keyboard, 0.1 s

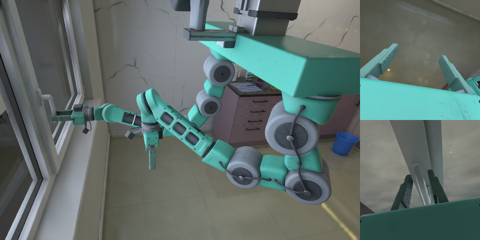R -528 492 830, -97 0 -23, 23 0 -97, 37. L -82 568 678, 0 100 0, -25 0 97, 104. Base. Camera 1791, 3 50 87, 100 -6 0

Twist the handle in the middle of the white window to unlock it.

R> a5 s2 x36
